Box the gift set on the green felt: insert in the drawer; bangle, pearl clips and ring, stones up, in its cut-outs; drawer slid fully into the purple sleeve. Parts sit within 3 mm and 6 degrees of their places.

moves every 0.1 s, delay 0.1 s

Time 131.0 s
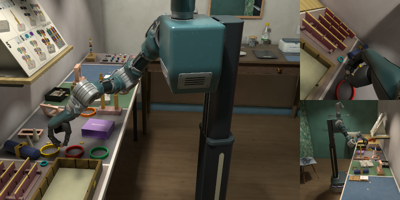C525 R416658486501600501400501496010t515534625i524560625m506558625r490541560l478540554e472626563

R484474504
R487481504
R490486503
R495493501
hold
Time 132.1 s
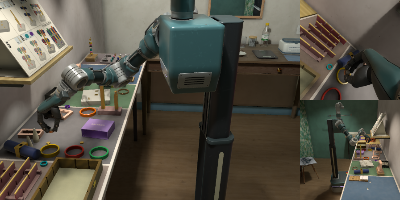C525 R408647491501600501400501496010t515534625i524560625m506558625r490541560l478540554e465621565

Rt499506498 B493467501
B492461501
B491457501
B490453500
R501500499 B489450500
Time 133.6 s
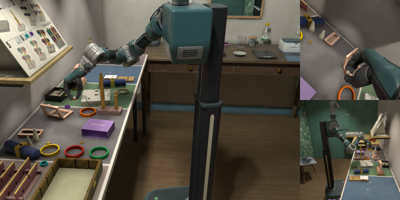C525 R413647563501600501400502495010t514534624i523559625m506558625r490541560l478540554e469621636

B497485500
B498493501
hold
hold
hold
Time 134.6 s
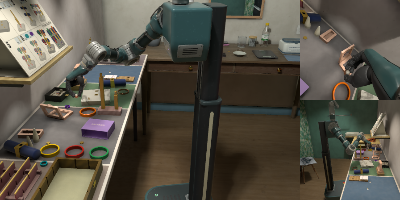C525 R413647569501600501400501495010t515534625i523559625m506558625r490541560l478540554e470621643

R495502510500502502500
R490504520499505505500
R484506531498507506500
R479507538498508507500
R477508542498509507500
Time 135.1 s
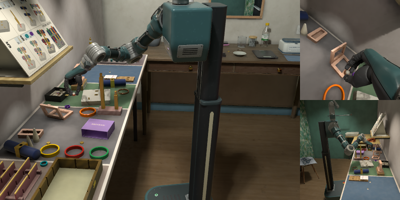C525 R407650579495600499400495503010t515534625i523559625m506558625r490541560l478540554e473620649

R476508543498509507500t500506498e515491524
R476509544498509506500e513490522
R478511543498509505500e512492518
R478512543499509504500e509495513
R477513543500510502500e505495509
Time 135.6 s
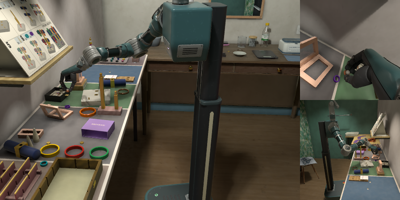C525 R395655601485599497403486519010t514534625i523559625m506558625r490541560l478540554e481616661

R475513543500511499500
R474513541499511496500
R474513538499511494500
R475513535500511492500
R477511530501510492500
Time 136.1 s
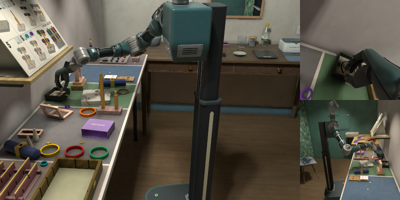C525 R380663626490600499408491539010t514534625i523559625m506558625r490541560l478540554e479614662

R481510524501508493500
R486509518500506495500
R490506513500505496500
R496503507
hold
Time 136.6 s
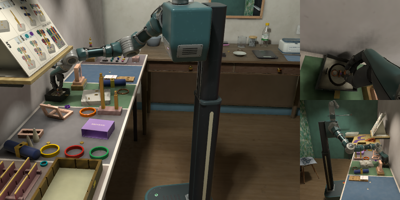C525 R371668637502600500414502551010t514534625i523559625m506558625r490541560l478540554e471613655

hold
hold
hold
hold
R501506499
R502512499501500500500
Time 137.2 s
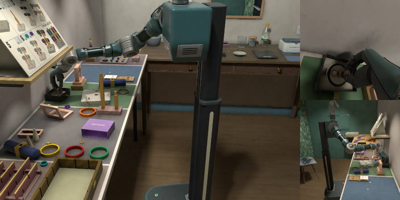C525 R371669637501600500414501551010t514534625i523559625m506558625r490541560l478540554e470613654

R503512499
R502508499
R501504499
hold
R501499499
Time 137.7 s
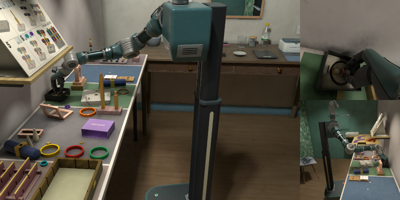C525 R372674637502600501414501551010t514534625i523559625m506558625r490541560l478540554e471614653

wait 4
R501498499
hold
hold
hold
R502499499
R502499498
R502500498
hold
R501500499
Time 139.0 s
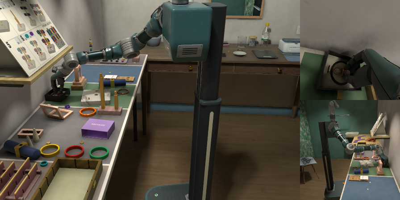C525 R372674637502600501414501551010t514534625i523559625m506558625r490541560l478540554e471614653

hold
hold
Rt500503499i500498499m500499499
Rt500501500i500499500m500499500
Rt500499500i500501500m500501500
R501498499t500498500i500502500m500502500
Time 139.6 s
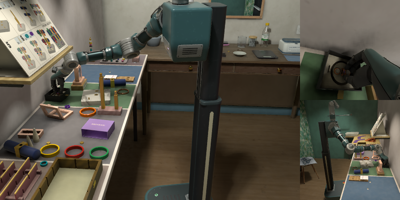C525 R372674637502600501414501551011t514533625i524560626m506558626r490541560l478540554e471615653

R502493499t500497500i500503500m500503500
R502486500t500497500i500503500m500503500
R502482500t500497500i500503500m500504500r500500502l500500501e497492506
R501482499t501498500l500500502
R501489500
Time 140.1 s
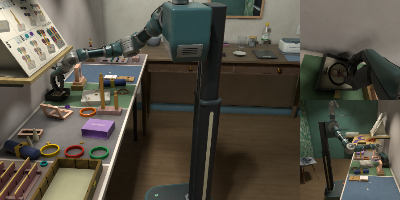C525 R372668637501600501414501551019t514529625i524564625m506563625r490541561l478540555e471613655

R501496499t501500500r500500502l500500502
Rr500500502
Rr500500502l500500502
Rr500500502
R501500501500496500500r500500502l501500501
R500501503500491500500
R499503505500486500500l501499501
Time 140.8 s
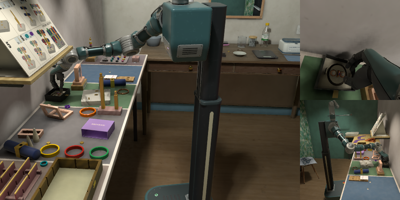C525 R372667637502600501413501549020t515529625i524564625m506564625r490541565l478540558e471612656

R499504506501483500500
R499504506501483501500
R499504506500484501500
R500504504500487500500
R500504503500490500500r500500501
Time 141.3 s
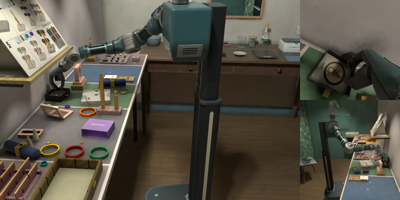C525 R371669641501600502402501522020t515529625i524564625m506564625r490541565l479540559e473609660

R500507501500494500500
R501510500
R501508499
hold
hold
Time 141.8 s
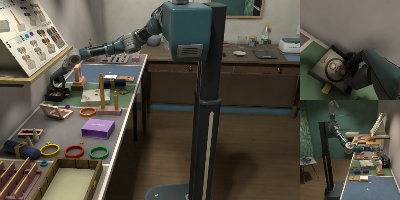C525 R370674642502600502401501512020t515529625i524564625m506564625r490541566l479539559e473610660

hold
R501498499501500507500
R501497498502500513500
R501497497502500513500
R500497496502500510500
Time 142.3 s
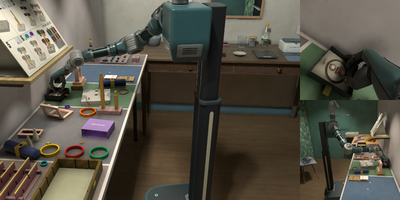C525 R370673641490599503401489512020t515529625i524564625m506564625r490541566l479539559e476611662

R500498496501500506500
R501498498
R504491500
R507484500
R509480498
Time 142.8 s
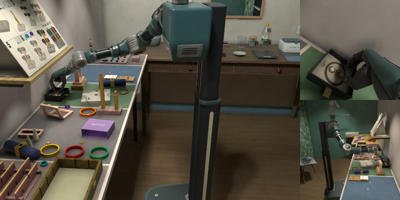C525 R370670641482598504402482512020t515529625i524564625m506564625r490541566l479539559e479613663

R508480497e503490511
R505487498
hold
hold
hold
R501501498500504499500
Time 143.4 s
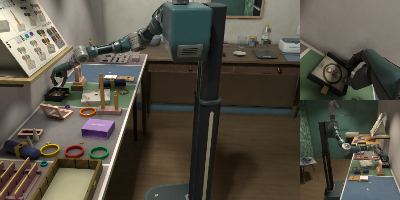C525 R372664640483598504402482512020t515529625i524564625m506564625r490541566l479539559e481609667

R501502498499509497500
R500502497497513495500
R499502497497516495500
R499503496497517494500
R500504497497518494500
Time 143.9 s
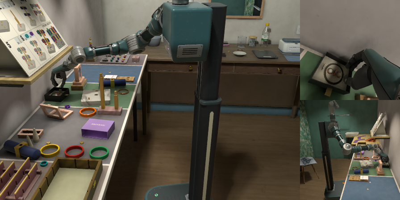C525 R372665639489599504405489530020t515529625i524564625m506564625r490541566l479539559e478612662

R500503497497517494500
R500504498498515495500
R499507498498512496500
R500511498499508497500
R501514499500504498500
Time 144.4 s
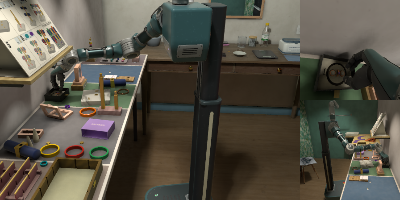C525 R371669638500600500417500556020t515529625i524564625m506564625r490541566l479539559e471615653

R501513499
R501508499
hold
hold
R501499498
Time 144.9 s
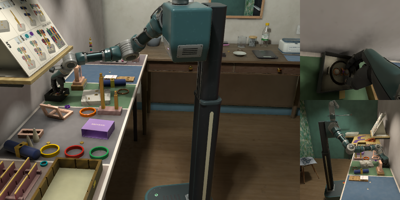C525 R372674638502600500419502559020t515529625i524564625m506564625r490541566l479539559e470616650

R502499497
R502498496
R502499497
R502499497
R502499497
